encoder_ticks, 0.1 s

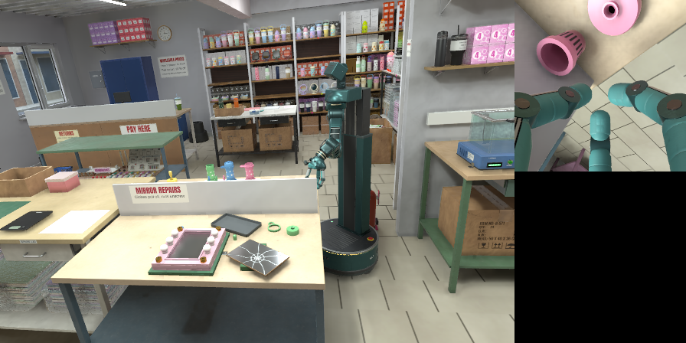R joints -38 57 65 -41 -85 -117, 639 332 119, 31 13 -94, -83 51 -21, 18, tips 0 -17 153, 15 8 153, -15 9 153. Torso joints 587. Base. Camera 1801 1480 827, -53 -77 -35, -80 59 -9
1612,2692,2791,1576,1080,722,18,0,-17,153,15,8,153,-15,9,153,587,0,0,2048

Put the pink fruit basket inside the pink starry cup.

1628,2680,2781,1610,1204,541,18,0,-18,153,15,9,153,-15,9,153,587,0,0,2048
